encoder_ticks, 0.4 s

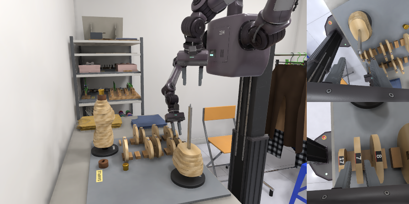R joints 10 65 -61 112 -37 -13 20, 266 -157 119, 2 49 -87, 100 -5 -1, 24. L joints -25 137 35 132 -48 39 -132, 349 162 468, -13 -20 -97, 84 -55 0, 49. Torso joints 932. Base. Camera 736 898 580, -28 -93 -23, -96 29 0
2161,2784,1349,3318,1625,1895,2275,24,1759,3601,2444,3545,1499,2497,543,49,932,0,0,2048

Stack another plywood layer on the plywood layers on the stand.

2156,2740,1335,3252,1643,1902,2235,24,1759,3601,2444,3545,1499,2496,543,49,932,0,0,2048
